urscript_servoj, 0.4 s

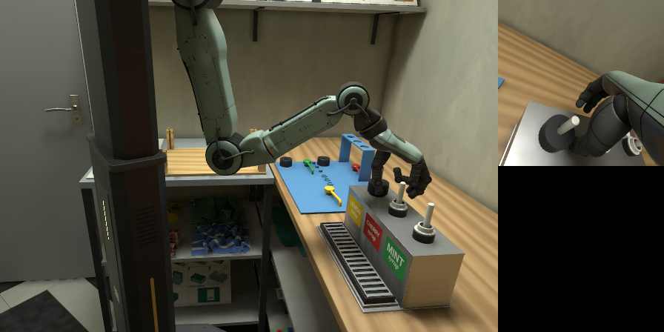R joints 46 5 120 -1 -85 1, 446 -356 168, 4 -4 -100, 68 -73 5, 57, tips 13 18 148, 31 93 150, 8 94 150, -13 49 80. Torso joints 771. Base. Camera -309 -800 533, 53 77 -37, 83 -56 3
servoj([0.8043, 0.0907, 2.0977, -0.0104, -1.4877, 0.0149])
rq_move(129)
set_thumb([0.013, 0.018, 0.148])
set_index([0.031, 0.093, 0.150])
set_middle([0.008, 0.094, 0.150])
set_ring([-0.013, 0.049, 0.080])
set_torso([0.771])
set_base([0.000, 0.000, 0.0000])

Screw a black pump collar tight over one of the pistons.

servoj([0.7573, 0.0313, 2.1687, -0.0421, -1.5031, 0.0545])
rq_move(120)
set_thumb([0.022, 0.014, 0.148])
set_index([0.031, 0.094, 0.150])
set_ring([-0.013, 0.049, 0.079])
set_base([0.000, 0.000, 0.0004])
